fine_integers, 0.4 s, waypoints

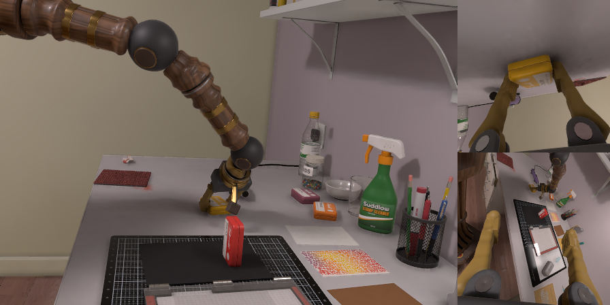R 377 -102 388, -9 91 -40, 89 26 38, 100. L 340 628 21, -54 37 -76, -57 -82 0, 55. Camera 918 -314 392, -50 84 -21, 85 52 8
37683,-10159,38762,-10991,-19123,-11715,10000,34011,62781,2075,-26450,8279,9777,5536

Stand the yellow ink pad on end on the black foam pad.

37687,-10166,38663,-11006,-19133,-11716,10000,34266,62359,5075,-26476,8217,9625,4544
